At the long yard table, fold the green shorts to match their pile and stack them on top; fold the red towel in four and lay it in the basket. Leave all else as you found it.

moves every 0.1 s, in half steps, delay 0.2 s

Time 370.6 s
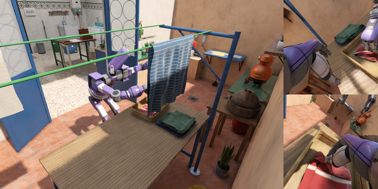C530 R533730626503600503563495577000t516545622i521559626m504554625r487549622e449697585 L559697668516597480440526576080t515501625i521406626m504406626r487406622e512687761

R501500502502500499500
R501500506504502498500
R503500512505502496500
R505502515506500495500
R505504520508500494500
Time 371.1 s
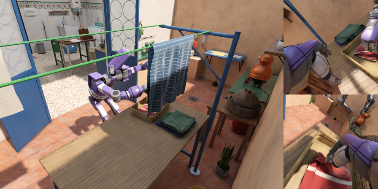C530 R534730627505600505564493577000t516545622i521559626m504554625r487549621e449698584 L559697668516597480440526576080t515501625i521406626m504406626r487406622e512687761

R505506522510502493500
R505506522510502493500
R505508522511502491500
R507510521509502491500e495516498
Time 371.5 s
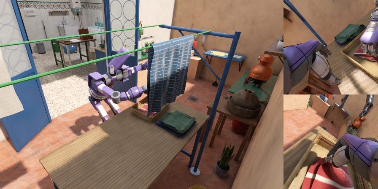C530 R535731631509599511564486575000t516545622i521559626m504554625r487549621e448700584 L559697668516597480440526576080t515501625i521406626m504406626r487406622e512687761

R506516519508502494500e496514500
R506518517508502494500
R503520516506502495500
R504520514505500496500
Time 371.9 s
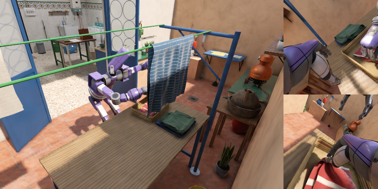C530 R536733636514597517564477573000t516545622i521558626m504554625r487549621e447704584 L559697668516597480440526576080t515501625i521406626m504406626r487406622e512687761

R504516509503500497500
R502514505503502497500
R502508504
R501504502
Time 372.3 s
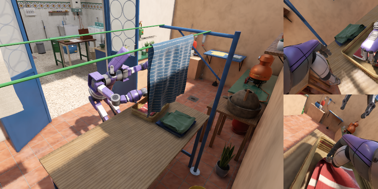C530 R537737638518596521564473572000t516545622i521558626m504554625r487549621e447708585 L559697668516597480440526576080t515501625i521406626m504406626r487406622e512687761

hold
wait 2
R499502498
R498502495
R497502493
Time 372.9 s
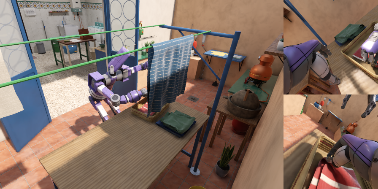C530 R537738639518596521564472572000t516545622i521558626m504554625r487549621e446709585 L559697668516597480440526576080t515501625i521406626m504406626r487406622e512687761

R498502495
R498502496t503524488i499479491m500492496r500502500
Rt500506498i499490496m500499499r500506500
Rt498492502i498499499m500504500r500509500
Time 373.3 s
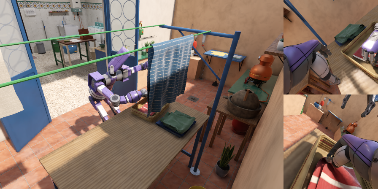C530 R537738638518596521564472572000t516545622i521558626m504554625r487549621e446710584 L559697668516597480440526576080t515501625i521406626m504406626r487406622e512687761

Rt498489502i495501499m501504500
Rt500488502m500504500
Rt500491502i499503500r500503500
Rt500496501m500502501r500503500
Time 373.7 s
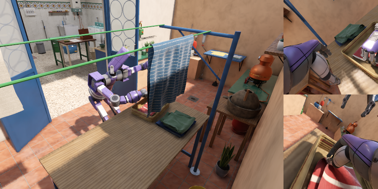C530 R537738637518596521564472572002t515540623i521557625m504557625r487557621e446710584 L559697668516597480440526576080t515501625i521406626m504406626r487406622e512687761

R501500502t500498500i500504500m500503500r500504500
hold
Rm500502500
Rt500499500
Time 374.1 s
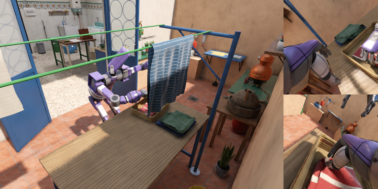C530 R537738637518596521564472572013t515532625i520560625m504560625r487561621e446710584 L559697668516597480440526576080t515501625i521406626m504406626r487406622e512687761

Rt500497500i500502500m500502500r500502500
Rm500502500
Rt500498500r500502500
hold
hold
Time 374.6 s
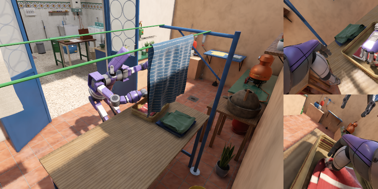C530 R537738638518596521564472572018t515530624i521563625m504563625r487564621e446710584 L559697668516597480440526576080t515501625i521406626m504406626r487406622e512687761

R501490502
R502480504
R502462504498500501500
R502446499496502502500t500498500i500502500m500502500r500502500
R496432491497510503500
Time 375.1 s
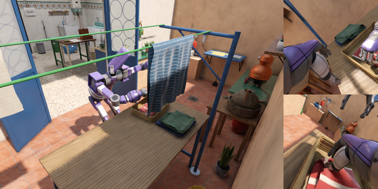C530 R537736638518596521564472571019t515529624i521564625m504564625r487565621e446709585 L559697668516597480440526576080t515501625i521406626m504406626r487406622e512687761

R490430483497516503500t500497500i500503500m500503500r500503500e490446478
R479434468496524502500t500495500i500505500m500505500r500504500e475448465
R470444459498530501500t500497500i500503500m500503500r500502500e461460458
R465456452500534500500t500494500i500506500m500506500r500506500e452470456
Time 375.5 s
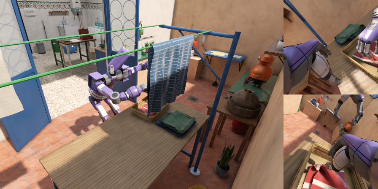C530 R536723636518597517569475568023t515527624i521566625m504566625r487567622e446700582 L559697668516597479440526576080t515501625i521406626m504406626r487406622e512687761

R463462448502534499500t500498500i500503500m500502500r500503500e451472459
R463468447503534501500t500493500i500507500m500506500r500507500
R461472443501534502500t500498500i500502500m500502500r500502500
R458472440500536500500t501493500i500507500m500507500r500507500
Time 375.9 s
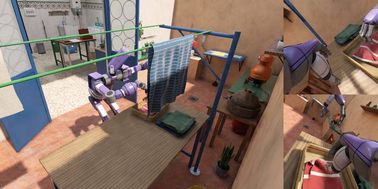C530 R528712624522597512585475547035t514522624i521572625m504572625r487573622e434691571 L559697668516597480440526576080t515501625i521406626m504406626r487406622e512687761

R457474438500534500500t501498500i500502500m500502500r500502500
R458476440500532500500t500493500i500507500m500507500r500507500
R458476436498532501500t500498500i500501500m500502500r500501500e445480476
R458478436498532501500t500493500i500506500m500507500r500506500e447478480
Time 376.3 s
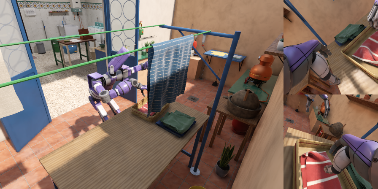C530 R521707613524597507593475526046t515517624i521578625m504577625r487578622e425688566 L559697668516597479440526576080t515501625i521406626m504406626r487406622e512687761

R458478436500532500500t500498500i500501500m500501500r500501500e449480484
R458480436500530500500t500493500i500507500m500506500r500507500
R458482438500526500500t500498500i500502500m500501500r500502500
R458484438500526500500t500493500i500507500m500507500r500507500
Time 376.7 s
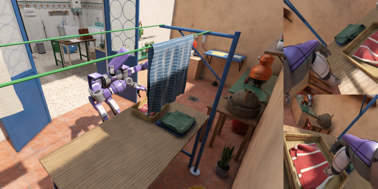C530 R511702599525597501597475503056t515512624i521582625m504583625r487583622e414684562 L559697668516597479440526576080t515501625i521406626m504406626r487406622e512687761

R458486436500526500500t500498500i500501500m500502500r500501500
R459490433500526500500t500493500i500506500m500507500r500506500
R459492435500526500500t500498500i500502500m500502500r500502500e454494495
R462494440500522500500t500494500i500506500m500506500r500506500e454492496
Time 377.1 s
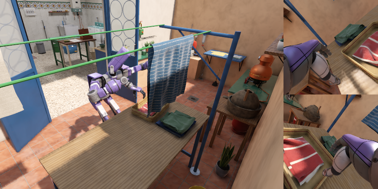C530 R501698583525597495595474481066t515506624i521587625m504588625r487588622e400683559 L559697668516597479440526576080t515501625i521406626m504406626r487406622e512687761

R468496449500518500500t500498500i500502500m500502500r500502500
R477498464500512500500t500496500i500504500m500504500r500504500
R486500478498508501500
R493500490
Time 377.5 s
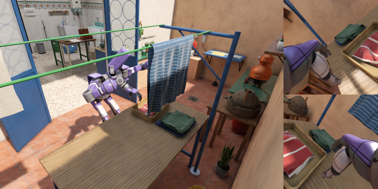C530 R494697572525597492591474468076t515501624i521592625m504593626r487593622e393683558 L559697668516597479440526576080t515501625i521406626m504406626r487406622e512687761

hold
hold
hold
hold
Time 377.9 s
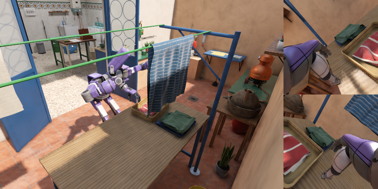C530 R492697569524597490590474465080t515499624i521594625m504594626r487595622e392683558 L559697668516597480440526576080t515501625i521406626m504406626r487406622e512687761

hold
hold
hold
hold
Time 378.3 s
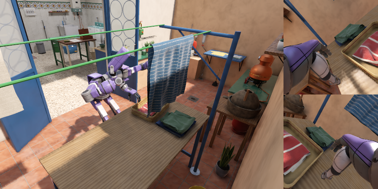C530 R492697569524597490590474465080t515499624i521594625m504594626r487595622e392683558 L559697668516597480440526576080t515501625i521406626m504406626r487406622e512687761

hold
hold
hold
hold
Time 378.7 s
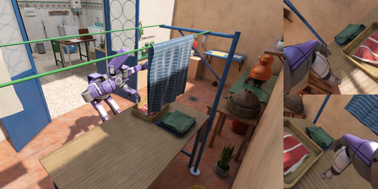C530 R492697569524597490590474465080t515499624i521594625m504594626r487595622e392683558 L559697668516597480440526576080t515501625i521406626m504406626r487406622e512687761

done
